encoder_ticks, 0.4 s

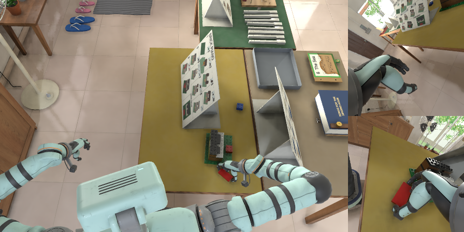R joints 6 101 -50 113 -29 20 98, 294 -386 787, -16 20 -97, 82 58 -2, 44, tips 14 0 99, 13 77 99, 5 37 62. L joints 55 79 -48 128 86 -66 50, 447 203 958, 0 0 -100, -82 57 0, 39, tips 12 -13 104, 18 -65 105, 3 -65 105. Torso joints 237. Base. Camera -76 -69 2014, 50 -10 -86, -20 -98 0
2119,3192,1478,3335,1716,2276,3167,44,14,0,99,13,77,99,5,37,62,2675,2944,1508,3505,3024,1292,2613,39,12,-13,104,18,-65,105,3,-65,105,237,0,0,2048

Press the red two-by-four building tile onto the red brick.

2106,3177,1489,3327,1729,2273,3148,24,13,8,96,13,71,97,5,37,62,2677,2945,1508,3506,3025,1291,2614,39,13,-13,104,18,-65,105,3,-66,105,236,0,0,2048
